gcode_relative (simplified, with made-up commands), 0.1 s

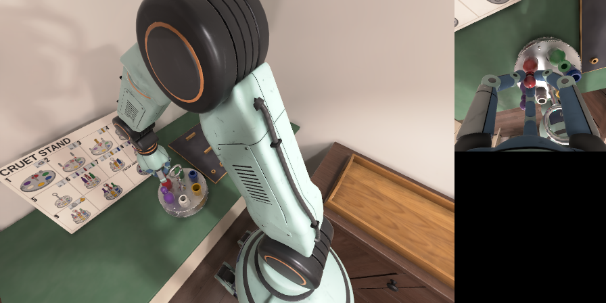R 427 52 942, 1 1 -100, -76 -64 -1, 18, tips 0 -17 146, 14 8 147, -15 9 147. Base. Camera 22 153 1504, 41 -47 -78, -76 -65 0

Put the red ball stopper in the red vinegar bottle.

G91 G1 X0.0 Y0.0 Z0.0 A0.0 B0.0 C0.0 S34.7
M100 (thumb) 0.0 -7.1 0.1
M100 (index) 7.6 4.3 0.2
M100 (middle) -6.7 3.4 0.2
